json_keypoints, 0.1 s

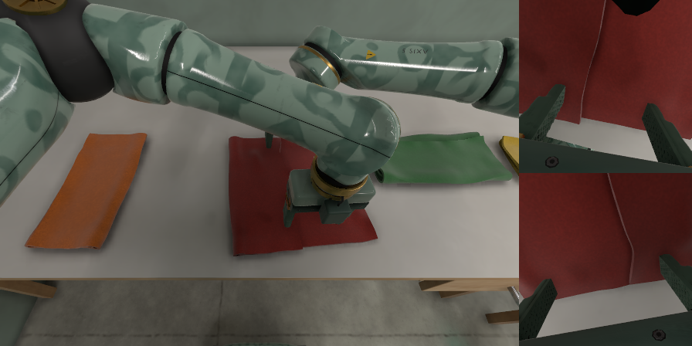R 568 -81 839, 19 4 -98, -9 100 3, 108. L 380 -96 839, 1 4 -100, 8 -100 -4, 82. Base. Head 0 54. Camera 200 0 1227, 58 0 -81, 0 -100 0
{"right": {"points": [544.2, -86.0, 956.7, 573.4, -144.6, 837.4, 561.8, -17.0, 840.8]}, "left": {"points": [379.4, -100.8, 958.9, 384.1, -146.9, 837.1, 376.1, -45.5, 840.9]}, "base": [0.0, 0.0, 0.000], "head": [-0.001, 0.948]}

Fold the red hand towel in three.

{"right": {"points": [545.4, -91.4, 958.6, 572.8, -131.1, 840.2, 564.7, -43.3, 841.7]}, "left": {"points": [379.1, -107.2, 960.9, 382.2, -134.4, 840.0, 377.3, -72.8, 841.8]}, "base": [0.0, -0.2, 0.000], "head": [-0.001, 0.950]}
